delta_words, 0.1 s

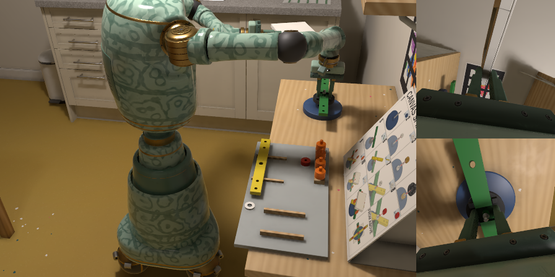R 381 801 1393, 0 100 0, -97 0 23, 29. L 250 695 1688, 100 3 -4, 3 -100 1, 15. Base. Camera 870, -3 57 82, 100 5 0

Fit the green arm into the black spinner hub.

R right 1 open 13 L right 0 tipaway 0 close 8 B500500500
